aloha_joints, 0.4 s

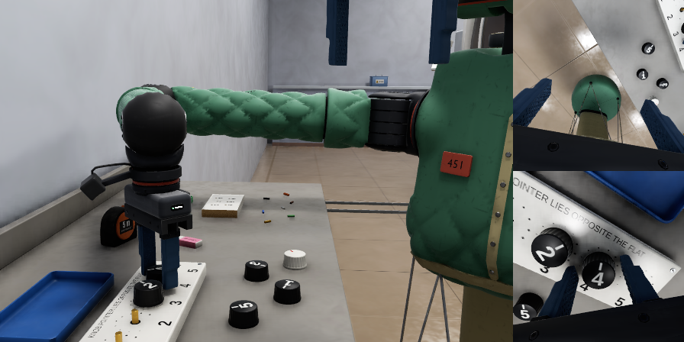R joints 94 46 -91 111 -87 91 -113, 728 -171 41, 0 0 -100, -3 -100 0, 52. L joints 103 38 -66 111 -68 115 -101, 630 120 338, 0 0 -100, 0 -100 0, 110. Torso joints 514. Camera 1068 437 315, -64 -75 -18, -76 65 1
[1.792, 0.671, -1.153, 1.930, -1.190, 2.012, -1.761, 1.00, 1.643, 0.802, -1.580, 1.932, -1.516, 1.591, -1.979, 0.48, 0.514]

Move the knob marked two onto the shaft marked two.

[1.792, 0.671, -1.153, 1.930, -1.190, 2.012, -1.761, 1.00, 1.659, 0.801, -1.567, 1.929, -1.497, 1.610, -1.980, 0.48, 0.514]
